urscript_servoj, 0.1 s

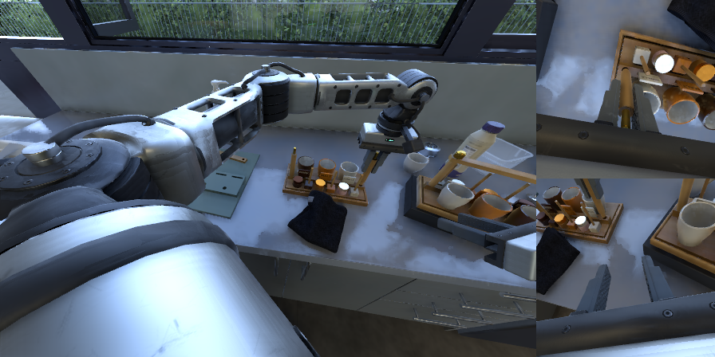R joints 101 46 -118 108 -85 14 -4, 502 -53 123, 40 71 -58, 87 -49 0, 41. L joints 88 24 -87 65 -94 91 -103, 561 147 104, 1 1 -100, -57 82 0, 15. Torso joints 413. Base. Head 48 45. Camera 95 60 438, 48 52 -71, 74 -67 0
servoj([1.7611, 0.8012, -2.0612, 1.8833, -1.4894, 0.2383, -0.0699]) # right
rq_move(160) # right
servoj([1.5311, 0.4103, -1.5127, 1.1421, -1.6335, 1.5901, -1.8058]) # left
rq_move(220) # left
set_torso([0.413])
set_base([0.000, 0.000, 0.0000])
set_head([0.8308, 0.7854])

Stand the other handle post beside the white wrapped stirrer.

servoj([1.5232, 0.4112, -1.5164, 1.1442, -1.6387, 1.5802, -1.8048]) # left
rq_move(239) # left
set_base([0.000, 0.000, -0.0004])
